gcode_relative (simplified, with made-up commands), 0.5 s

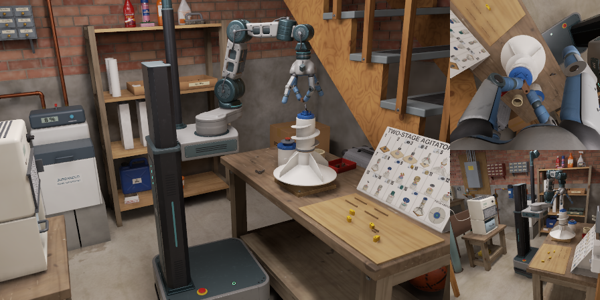R 420 -167 399, 0 0 -100, -23 97 0, 16, tips 0 -18 156, 100 0 155, 0 17 156, -107 0 152. Base. Camera -402 -1599 712, 29 90 -31, 95 -32 -5

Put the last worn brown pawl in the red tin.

G91 G1 X78.1 Y42.1 Z-8.4 A1.3 B-1.1 C-15.4 S1.7
M100 (index) -1.3 0.0 0.9
M100 (ring) 6.3 0.0 3.6
